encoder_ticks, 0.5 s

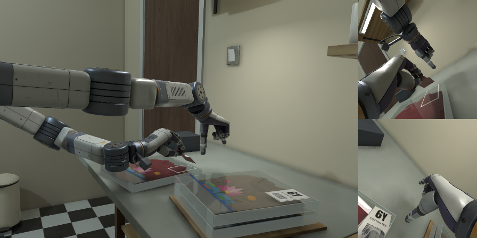R joints 85 5 -88 34 -111 43 -161, 827 -57 900, 17 0 -99, 95 28 16, 72, tips 15 -13 123, 15 106 124, 6 43 74, -10 40 66, -22 39 60. L joints 55 5 -79 75 -42 -78 91, 706 -34 891, 84 17 -51, -51 -4 -86, 0, tips 15 -40 123, 23 -52 126, 6 -52 125, -10 -43 56, -22 -41 51. Torso joints 618. Base. Camera 245 -830 1118, 49 86 -13, 87 -49 3
3021,2107,1052,2435,787,2543,220,72,15,-13,123,15,106,124,6,43,74,-10,40,66,-22,39,60,2675,2102,1145,2905,1565,1163,3082,0,15,-40,123,23,-52,126,6,-52,125,-10,-43,56,-22,-41,51,618,0,0,2048

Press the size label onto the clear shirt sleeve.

3003,2123,1066,2499,803,2530,242,73,15,-13,123,15,106,124,6,43,75,-10,40,67,-21,39,60,2674,2113,1178,2932,1665,1192,3012,0,17,-41,123,23,-50,125,6,-51,125,-10,-41,59,-21,-40,53,618,0,0,2048
